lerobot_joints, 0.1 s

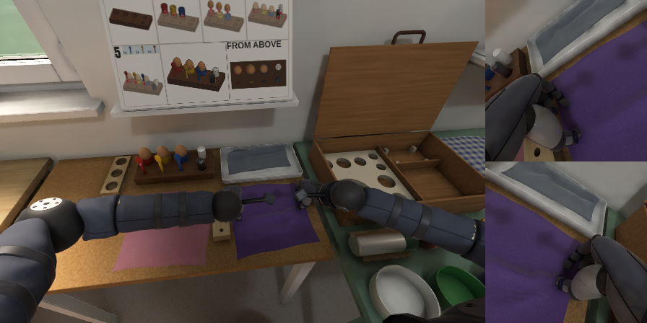R joints 18 64 -45 118 -151 54 -115, 467 -276 15, 1 17 -99, 99 -10 -1, 4, tips 17 39 124, 15 74 125, 6 43 75, -10 40 66, -22 39 59. L joints 67 11 -100 97 28 -73 95, 487 -78 15, -2 -10 -99, -99 10 1, 26, tips 15 -19 125, 15 -75 125, 6 -44 75, -10 -40 66, -21 -39 60. Torso joints 664. Base. Head -12 46. Camera 126 -16 617, 68 -14 -72, -21 -98 0
{"right_j1.pos": 17.9, "right_j2.pos": 64.2, "right_j3.pos": -44.6, "right_j4.pos": 118.1, "right_j5.pos": -150.9, "right_j6.pos": 53.6, "right_j7.pos": -115.2, "right_grip.pos": 5, "right_thumb_x.pos": 16.6, "right_thumb_y.pos": 39.3, "right_thumb_z.pos": 124.3, "right_index_x.pos": 14.7, "right_index_y.pos": 74.0, "right_index_z.pos": 125.5, "right_middle_x.pos": 6.5, "right_middle_y.pos": 43.4, "right_middle_z.pos": 74.6, "right_ring_x.pos": -9.7, "right_ring_y.pos": 39.9, "right_ring_z.pos": 66.4, "right_little_x.pos": -21.6, "right_little_y.pos": 39.2, "right_little_z.pos": 59.4, "left_j1.pos": 67.0, "left_j2.pos": 11.2, "left_j3.pos": -99.7, "left_j4.pos": 96.6, "left_j5.pos": 28.1, "left_j6.pos": -73.1, "left_j7.pos": 94.9, "left_grip.pos": 27, "left_thumb_x.pos": 15.2, "left_thumb_y.pos": -18.5, "left_thumb_z.pos": 124.7, "left_index_x.pos": 15.1, "left_index_y.pos": -74.8, "left_index_z.pos": 125.3, "left_middle_x.pos": 6.4, "left_middle_y.pos": -43.7, "left_middle_z.pos": 74.5, "left_ring_x.pos": -9.7, "left_ring_y.pos": -40.4, "left_ring_z.pos": 66.3, "left_little_x.pos": -21.2, "left_little_y.pos": -39.3, "left_little_z.pos": 59.6, "t1.pos": 663.9, "forward.pos": 0.0, "left.pos": 0.0, "turn_left.pos": 0.0, "pan.pos": -11.9, "tilt.pos": 46.0}

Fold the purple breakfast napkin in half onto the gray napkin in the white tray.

{"right_j1.pos": 18.2, "right_j2.pos": 63.8, "right_j3.pos": -45.0, "right_j4.pos": 117.1, "right_j5.pos": -150.0, "right_j6.pos": 53.7, "right_j7.pos": -116.0, "right_grip.pos": 5, "right_thumb_x.pos": 16.4, "right_thumb_y.pos": 39.1, "right_thumb_z.pos": 124.3, "right_index_x.pos": 14.3, "right_index_y.pos": 76.0, "right_index_z.pos": 126.1, "right_middle_x.pos": 6.4, "right_middle_y.pos": 43.4, "right_middle_z.pos": 74.9, "right_ring_x.pos": -9.7, "right_ring_y.pos": 39.9, "right_ring_z.pos": 66.6, "right_little_x.pos": -21.4, "right_little_y.pos": 39.3, "right_little_z.pos": 59.4, "left_j1.pos": 66.7, "left_j2.pos": 10.9, "left_j3.pos": -99.8, "left_j4.pos": 95.5, "left_j5.pos": 29.0, "left_j6.pos": -72.5, "left_j7.pos": 94.3, "left_grip.pos": 8, "left_thumb_x.pos": 16.1, "left_thumb_y.pos": -35.2, "left_thumb_z.pos": 125.3, "left_index_x.pos": 15.9, "left_index_y.pos": -76.7, "left_index_z.pos": 125.6, "left_middle_x.pos": 6.3, "left_middle_y.pos": -43.0, "left_middle_z.pos": 74.4, "left_ring_x.pos": -9.8, "left_ring_y.pos": -40.4, "left_ring_z.pos": 66.4, "left_little_x.pos": -20.5, "left_little_y.pos": -39.4, "left_little_z.pos": 59.7, "t1.pos": 663.3, "forward.pos": 0.0, "left.pos": 0.0, "turn_left.pos": 0.0, "pan.pos": -11.9, "tilt.pos": 46.0}
